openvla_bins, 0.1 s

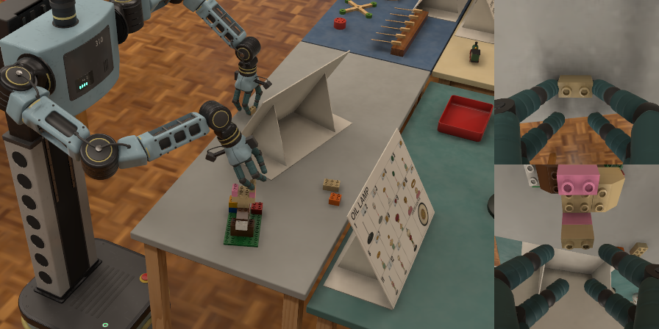R 28 32 1991, 49 70 51, 7 -62 78, 40, tips 19 -28 131, 19 28 131, -19 15 128, -19 -16 128. L 0 -200 2558, -1 79 61, -55 51 -66, 28, tips 19 21 132, 19 -23 132, -19 -20 131, -19 19 131. Base. Camera 1429, 1 -79 -61

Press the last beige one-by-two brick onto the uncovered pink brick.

118 132 124 130 126 133 98 128 129 128 128 128 128 128 129 128 128 127 128 128 128 128 128 128 128 26 128 121 125 128 138 123 128 138 123 128 118 123 128 128 128
